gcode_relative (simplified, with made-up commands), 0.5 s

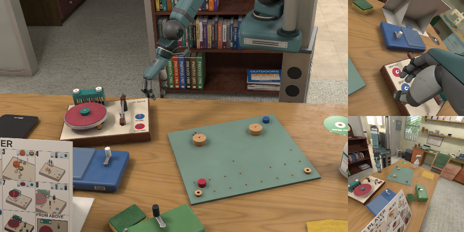R 336 617 149, -9 5 -99, 56 83 -1, 28, tips 15 25 124, 24 68 126, 6 69 125. Base. Camera -232 1756 924, 34 -75 -57, -93 -37 -6

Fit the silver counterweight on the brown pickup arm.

G91 G1 X0.0 Y0.0 Z0.0 A0.0 B0.0 C0.0 S27.7
M100 (base) -84.4 -4.7 6.6
